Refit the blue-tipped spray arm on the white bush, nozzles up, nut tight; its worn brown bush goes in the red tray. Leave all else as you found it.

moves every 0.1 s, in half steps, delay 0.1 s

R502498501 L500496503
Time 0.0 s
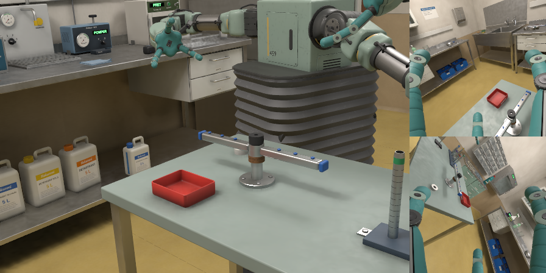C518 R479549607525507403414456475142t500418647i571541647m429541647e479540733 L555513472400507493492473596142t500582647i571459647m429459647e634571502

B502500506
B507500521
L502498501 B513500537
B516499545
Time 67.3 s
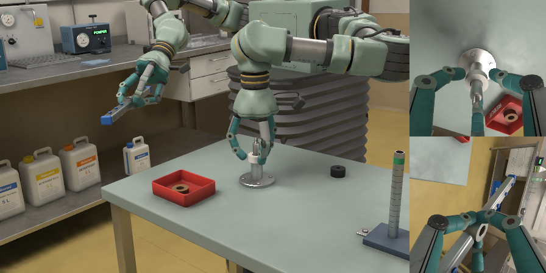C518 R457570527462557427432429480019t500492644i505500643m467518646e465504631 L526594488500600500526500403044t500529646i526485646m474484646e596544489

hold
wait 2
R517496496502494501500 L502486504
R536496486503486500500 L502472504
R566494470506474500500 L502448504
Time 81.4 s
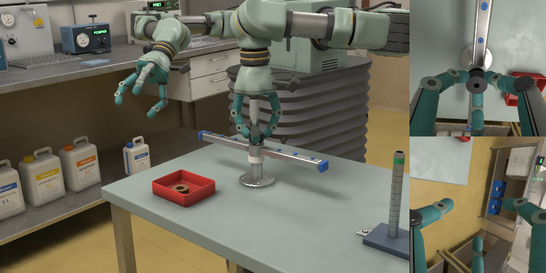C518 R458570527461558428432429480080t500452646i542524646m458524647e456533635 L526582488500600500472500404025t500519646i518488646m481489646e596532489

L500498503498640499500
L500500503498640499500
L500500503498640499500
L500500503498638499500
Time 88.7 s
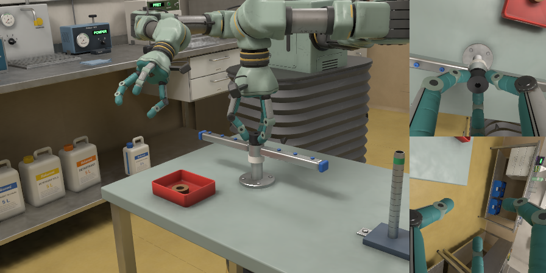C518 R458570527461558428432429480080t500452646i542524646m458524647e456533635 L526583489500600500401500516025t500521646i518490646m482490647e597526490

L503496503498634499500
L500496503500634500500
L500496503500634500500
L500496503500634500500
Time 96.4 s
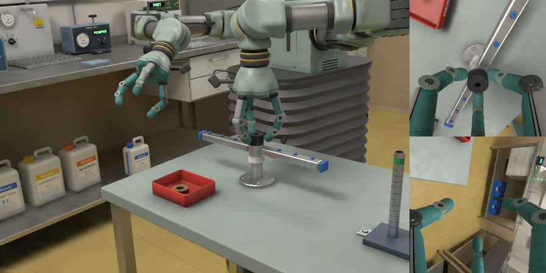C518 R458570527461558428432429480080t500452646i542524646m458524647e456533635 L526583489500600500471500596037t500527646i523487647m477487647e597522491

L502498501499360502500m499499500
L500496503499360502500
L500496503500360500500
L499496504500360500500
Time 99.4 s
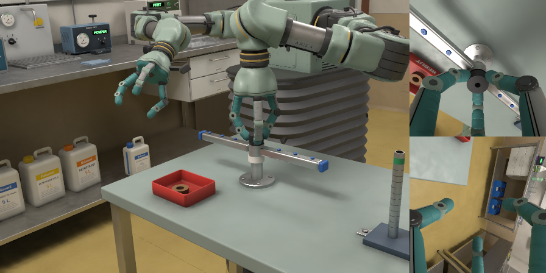C518 R458570527461558428432429480080t500452646i542524646m458524647e456533635 L526583489500600500588500548026t500521646i518490646m482490646e594544489

L503496503500628500500
L502496501500638500500
L500496503500640500500t500490496i485509492m515507493
L500496503500640500500t500489495i483511491m517508492
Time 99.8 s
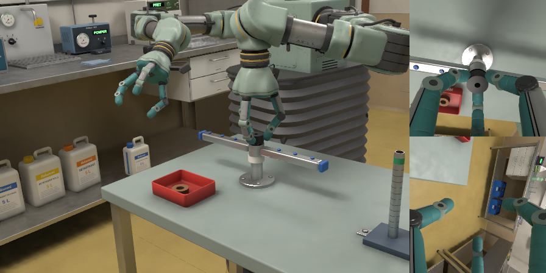C518 R458570527461558428432429480080t500452646i542524646m458524647e456533635 L526583489500600500598500480026t500521646i518489647m482490646e595540489

L500496503500640500500t500487495i481512490m519509491
L502496504498640499500t500486494i480512489m519509490
L503496503497640500500t500488495i482511491m518508491
L503496503500640500500t500487494i480512489m519509490
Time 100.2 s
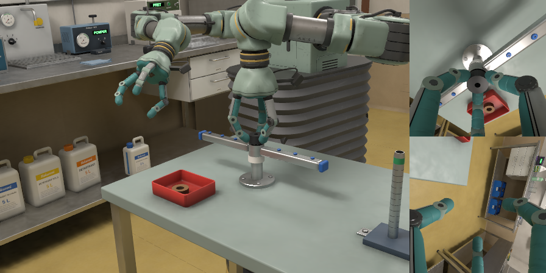C518 R458570527461558428432429480080t500452646i542524646m458524647e456533635 L526583489500600500547500412025t500520646i518490647m482490646e596535489

L503496503500640500500t500488495i482511491m518508491
L500496503500640500500t500487494i481512490m520509490
L500496503500640500500
L502496501498640499500i481512489
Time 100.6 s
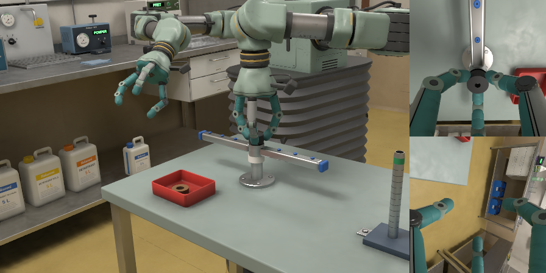C518 R458570527461558428432429480080t500452646i542524646m458524647e456533635 L526583489500600500462500408025t500521646i518490647m482490646e596531489

L503496503498640499500
L502496504500642500500
L502496501500642500500
L502496501500640500500
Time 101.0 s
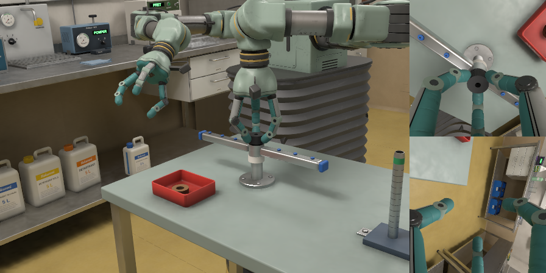C518 R458570527461558428432429480080t500452646i542524646m458524647e456533635 L526583489500600500404500471025t500521646i518490647m482490646e597528490

L502496501500640500500
L500496503500640500500
L500496503500640500500
L500496503500640500500
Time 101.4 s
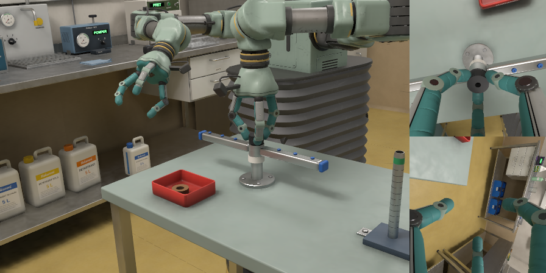C518 R458570527461558428432429480080t500452646i542524646m458524647e456533635 L526583489500600500417500555025t500521646i518491647m482490646e597525490

L500496503500640500500
L500496503500640500500
L502496504500640500500
L502496504498632499500t500489496i485508493m515506493
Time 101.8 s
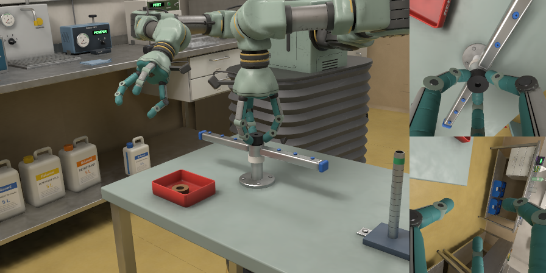C518 R458570527461558428432429480080t500452646i542524646m458524647e456533635 L526583489500600500490500599025t500521646i518491647m482490646e597522491

L502496504498590499500t500496499i495503498m505502498
L502496504500534500500t500501500i501500500m499500500
L502498501500462500500t500502500i502499500m498499500
L502498501500408500500t500504500i502499500m498499500
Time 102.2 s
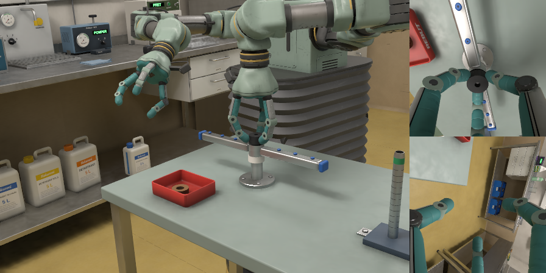C518 R458570527461558428432429480080t500452646i542524646m458524647e456533635 L526583489500600500548500588027t500521646i519490647m481489647e597520491

L502498501500376500500t500504500i503498500m497498500
L500496503499366502500t500506500i505496499m495497500
L500496503499364502500t500503500i504497499m496498500
L502496504499364502500i502498500
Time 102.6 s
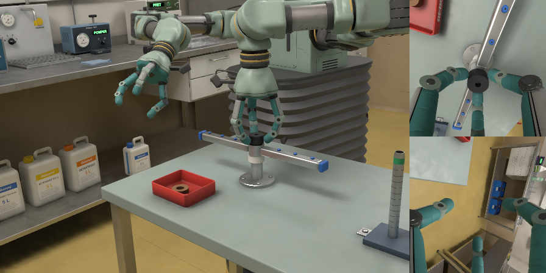C518 R458570527461558428432429480080t500452646i542524646m458524647e456533635 L526583489500600500484500599036t500526646i523488647m478487647e597522491

L502498504500364500500
L502498504500366500500
L500496503500366500500
L500496503499366502500
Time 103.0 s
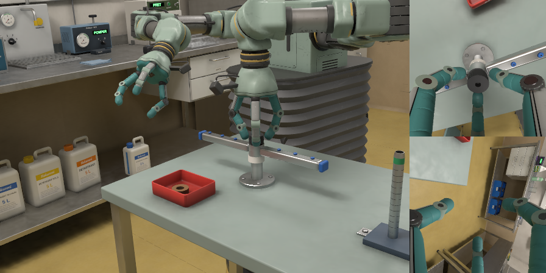C518 R458570527461558428432429480080t500452646i542524646m458524647e456533635 L526583489500600500415500552041t500528646i525486647m476486647e597525490

L500496503499364502500
L500498503499364502500
L500498503500364500500
L500498503500366500500
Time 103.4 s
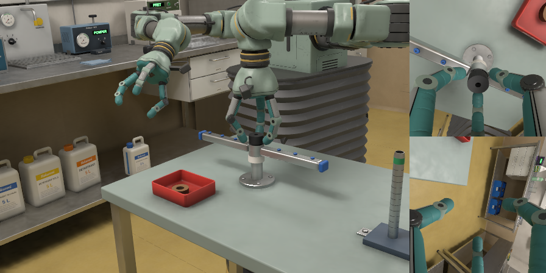C518 R458570527461558428432429480080t500452646i542524646m458524647e456533635 L526583489500600499404500470041t500528646i525486647m476486647e597528490

L500496503500366500500
L500496503499366502500
L500496503499364502500
L502498504500364500500e493516499
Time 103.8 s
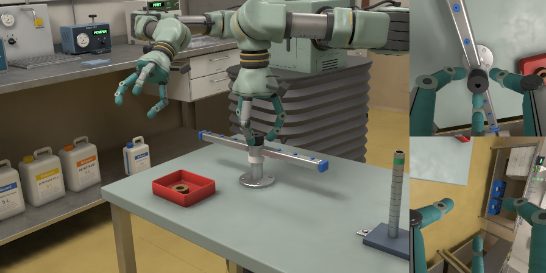C518 R458570527461558428432429480080t500452646i542524646m458524647e456533635 L526583489500600500459500409041t500528646i525486647m476486647e596532489

L500498503500364500500
L500498503500366500500t500496500i495502500m504502500
L500496503499366502500i495503500m505503500
L502496504499374502500t500496500i495503500
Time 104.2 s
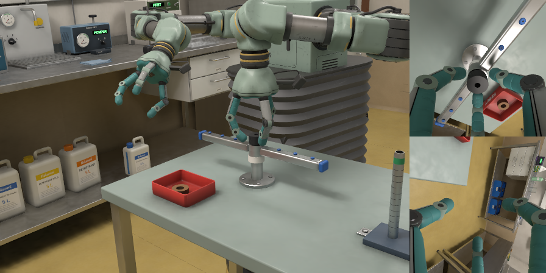C518 R458570527461558428432429480080t500452646i542524646m458524647e456532635 L526583489500600500542500409039t500527646i524486647m476486647e596535489

L502496504500412500500t500496501i495503500m505503500
L500496503500456500500t500496501i495503500m502501500
Lt500495500i494503499m501500499
L502498501t500498499i496501499m503502499
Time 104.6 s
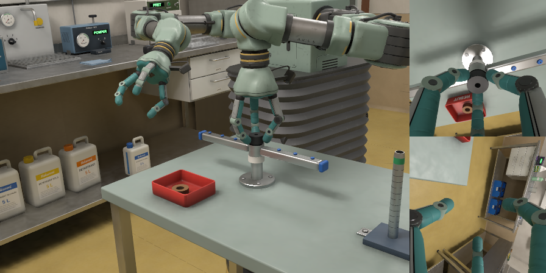C518 R458570527461558428432429480080t500452646i542524646m458524647e456533635 L526583489500600500586500448029t500522647i520489648m480488647e595538489

Lt500493497i489505495m510507496
Lt500488494i483509491m516511492
L500498503500504500500t500483492i477513486m523514487
L500496503500512500500t500481491i474514484m525515485
